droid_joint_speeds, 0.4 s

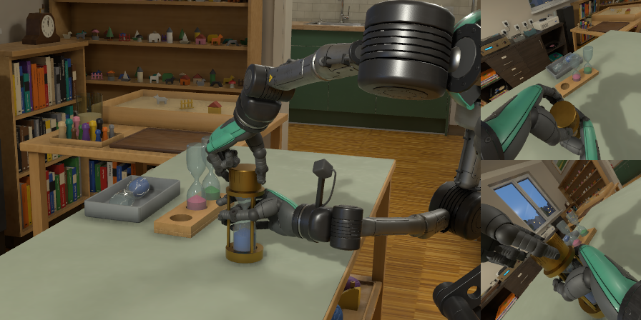R joints 9 9 -38 107 104 76 -22, 535 -138 87, 99 3 -15, 5 -99 9, 16, tips 15 31 122, 20 79 126, 3 47 125, -13 61 121, -28 66 109. L joints 113 17 -109 92 92 -35 50, 502 -139 154, -23 -29 -93, -82 58 2, 49, tips 15 -14 124, 24 -78 125, 6 -78 125, -10 -40 59, -21 -40 53. Torso joints 213. Base. Camera 522 1044 477, -1 -97 -24, -100 1 1

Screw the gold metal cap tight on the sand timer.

[0.00, 0.00, 0.00, 0.00, 0.00, 0.00, 0.00, 0.98, 0.000, 0.000, 0.000, 0.000, 0.000, 0.000, 0.000, 0.000, 0.000, 0.000, 0.000, 0.000, 0.000, 0.000, 0.000, -0.58, -0.21, 0.68, -0.81, 0.92, -0.79, -2.24, 0.65, 0.000, 0.000, 0.000, 0.000, 0.000, 0.000, 0.000, 0.000, 0.000, 0.002, -0.002, -0.001, -0.001, -0.002, -0.003, 0.000, 0.000, 0.000, 0.000]
